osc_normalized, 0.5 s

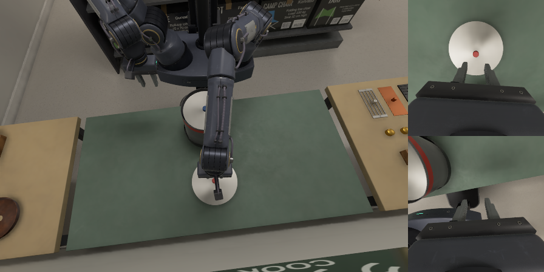R 279 -219 236, -1 0 -100, 0 -100 0, 41. L 626 28 118, 0 0 -100, 0 -100 0, 40. Base. Camera 773 17 831, -40 -3 -92, 1 100 -4

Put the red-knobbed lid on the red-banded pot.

[-0.006, -0.007, 0.000, 0.000, 0.000, 0.000, 0.26, 0.003, -0.009, -0.030, 0.000, 0.000, 0.000, 0.28, 0.000, 0.000, 0.000]
